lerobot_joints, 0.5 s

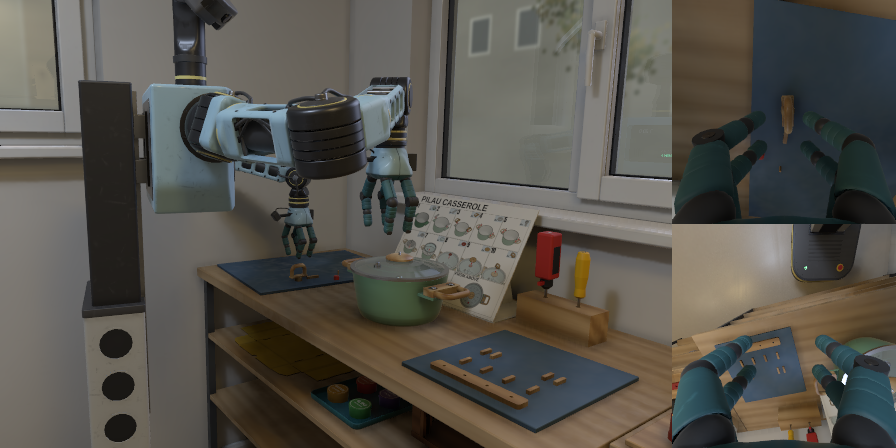R joints 72 78 -59 131 -84 103 143, 354 -278 290, 0 0 -100, 0 100 0, 65, tips 19 -41 131, 19 40 131, -19 40 131, -19 -40 131. L joints 37 79 -56 111 -106 76 137, 395 369 100, 0 -1 -100, -27 96 0, 38, tips 19 27 131, 19 -27 131, -19 -27 131, -19 27 131. Torso joints 744. Base. Camera -91 -1147 446, 37 92 -16, 93 -37 1
{"right_j1.pos": 71.8, "right_j2.pos": 77.7, "right_j3.pos": -58.6, "right_j4.pos": 131.3, "right_j5.pos": -83.9, "right_j6.pos": 102.7, "right_j7.pos": 143.2, "right_grip.pos": 58, "right_thumb_x.pos": 18.6, "right_thumb_y.pos": -40.5, "right_thumb_z.pos": 131.0, "right_index_x.pos": 18.6, "right_index_y.pos": 40.4, "right_index_z.pos": 130.9, "right_middle_x.pos": -18.6, "right_middle_y.pos": 40.3, "right_middle_z.pos": 130.8, "right_ring_x.pos": -18.6, "right_ring_y.pos": -40.0, "right_ring_z.pos": 130.6, "left_j1.pos": 36.8, "left_j2.pos": 78.5, "left_j3.pos": -56.0, "left_j4.pos": 111.2, "left_j5.pos": -105.5, "left_j6.pos": 76.1, "left_j7.pos": 137.0, "left_grip.pos": 34, "left_thumb_x.pos": 18.6, "left_thumb_y.pos": 27.0, "left_thumb_z.pos": 130.8, "left_index_x.pos": 18.6, "left_index_y.pos": -26.9, "left_index_z.pos": 131.2, "left_middle_x.pos": -18.6, "left_middle_y.pos": -27.1, "left_middle_z.pos": 130.9, "left_ring_x.pos": -18.6, "left_ring_y.pos": 26.9, "left_ring_z.pos": 130.6, "t1.pos": 744.4, "forward.pos": 0.0, "left.pos": 0.0, "turn_left.pos": 0.0}

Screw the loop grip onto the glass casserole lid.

{"right_j1.pos": 71.8, "right_j2.pos": 77.6, "right_j3.pos": -58.6, "right_j4.pos": 131.3, "right_j5.pos": -84.0, "right_j6.pos": 102.8, "right_j7.pos": 143.2, "right_grip.pos": 58, "right_thumb_x.pos": 18.6, "right_thumb_y.pos": -40.7, "right_thumb_z.pos": 131.0, "right_index_x.pos": 18.6, "right_index_y.pos": 40.7, "right_index_z.pos": 130.9, "right_middle_x.pos": -18.6, "right_middle_y.pos": 40.6, "right_middle_z.pos": 130.8, "right_ring_x.pos": -18.6, "right_ring_y.pos": -40.4, "right_ring_z.pos": 130.6, "left_j1.pos": 34.4, "left_j2.pos": 79.0, "left_j3.pos": -56.9, "left_j4.pos": 109.4, "left_j5.pos": -106.4, "left_j6.pos": 72.5, "left_j7.pos": 141.1, "left_grip.pos": 34, "left_thumb_x.pos": 18.6, "left_thumb_y.pos": 27.2, "left_thumb_z.pos": 130.6, "left_index_x.pos": 18.6, "left_index_y.pos": -27.2, "left_index_z.pos": 131.8, "left_middle_x.pos": -18.6, "left_middle_y.pos": -27.6, "left_middle_z.pos": 130.8, "left_ring_x.pos": -18.6, "left_ring_y.pos": 27.4, "left_ring_z.pos": 130.8, "t1.pos": 744.4, "forward.pos": 0.0, "left.pos": 0.0, "turn_left.pos": 0.0}
